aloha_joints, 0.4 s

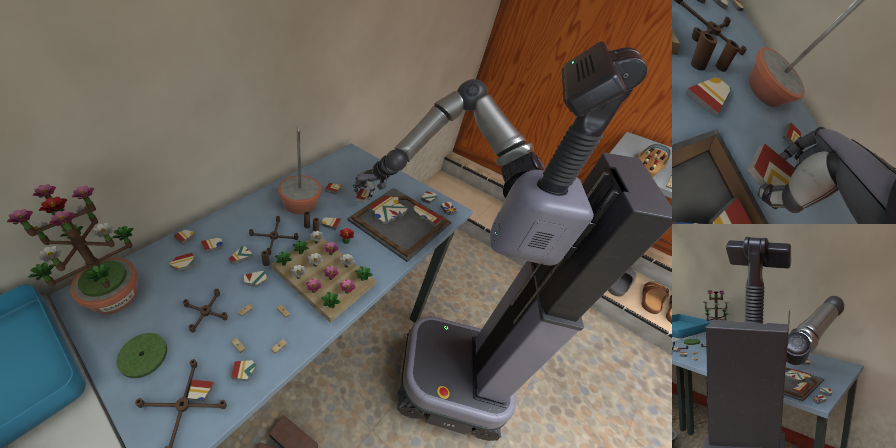R joints 132 37 23 111 -117 -41 100, 533 -202 67, -1 0 -100, 96 -29 -1, 23, tips 13 15 104, 12 62 105, 6 37 53, -8 35 48. Torso joints 725. Base. Camera 405 793 867, 16 -70 -69, -96 -26 5
[2.307, 0.647, 0.405, 1.930, -2.044, -0.713, 1.740, 0.28, 0.013, 0.015, 0.104, 0.012, 0.062, 0.105, 0.006, 0.037, 0.053, -0.008, 0.035, 0.048, 0.725, 0.000, 0.000, 0.000]

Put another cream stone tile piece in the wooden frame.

[2.212, 0.441, 0.558, 1.973, -1.881, -1.075, 2.255, 0.09, 0.014, 0.028, 0.102, 0.014, 0.047, 0.102, 0.006, 0.037, 0.054, -0.008, 0.035, 0.048, 0.725, 0.000, 0.000, 0.000]
